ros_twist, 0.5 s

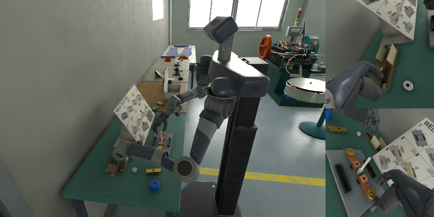R 367 -153 46, 1 -1 -100, 90 43 0, 37, tips 15 25 123, 24 76 126, 7 77 126, -10 40 66, -21 39 60. L 565 189 50, 0 0 -100, -64 77 0, 25, tips 15 -27 124, 24 -67 125, 6 -67 125, -10 -40 66, -21 -39 59. Base. Camera 279 915 805, 6 -88 -47, -100 -6 -2

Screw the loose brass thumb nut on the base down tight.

right_twist: {linear: {x: -0.022, y: -0.004, z: 0.001}, angular: {x: 0.00, y: 0.00, z: 0.00}}
right_gripper: {position: 0.049}
right_thumb: {thumb_x: -0.024, thumb_y: -0.013, thumb_z: 0.003}
right_index: {index_x: 0.000, index_y: 0.000, index_z: 0.000}
right_middle: {middle_x: 0.000, middle_y: 0.000, middle_z: 0.000}
right_ring: {ring_x: 0.000, ring_y: 0.000, ring_z: 0.000}
right_little: {little_x: 0.000, little_y: 0.000, little_z: 0.000}
left_twist: {linear: {x: -0.001, y: 0.003, z: 0.000}, angular: {x: 0.00, y: 0.00, z: 0.00}}
left_gripper: {position: 0.025}
left_thumb: {thumb_x: 0.000, thumb_y: 0.000, thumb_z: 0.000}
left_index: {index_x: 0.000, index_y: 0.000, index_z: 0.000}
left_middle: {middle_x: 0.000, middle_y: 0.000, middle_z: 0.000}
left_ring: {ring_x: 0.000, ring_y: 0.000, ring_z: 0.000}
left_little: {little_x: 0.000, little_y: 0.000, little_z: 0.000}
cmd_vel: {linear: {x: -0.001, y: 0.001}, angular: {z: 0.001}}
